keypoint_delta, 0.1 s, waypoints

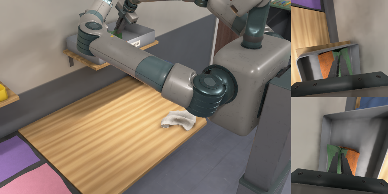R -153 582 1526, -41 83 38, 61 55 -57, 12. L -294 582 1375, -41 83 38, -61 -56 57, 7. Base. Camera 1015, 0 56 83, 100 0 0

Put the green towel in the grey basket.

R510513492508509492504502496 L509513492510510492506503496 B499500500
